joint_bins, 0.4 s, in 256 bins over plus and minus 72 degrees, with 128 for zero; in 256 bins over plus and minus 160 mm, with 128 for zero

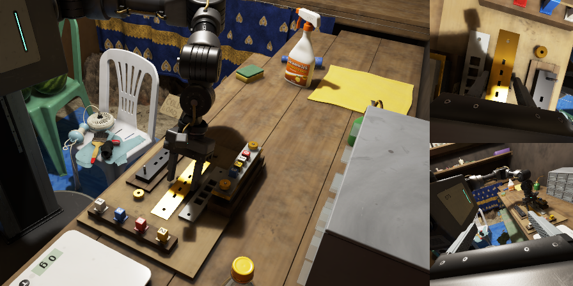R joints 32 61 11 127 -65 51 -98, 364 -262 331, -4 98 -20, 100 3 -2, 110. L joints 90 34 -99 93 -62 6 -107, 576 178 37, 8 -33 -94, -97 -23 0, 54. Torso joints 623. Camera 1031 -273 655, -49 62 -61, 76 65 5

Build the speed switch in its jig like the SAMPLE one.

128 128 128 128 128 128 128 255 127 128 128 127 129 128 127 33 128
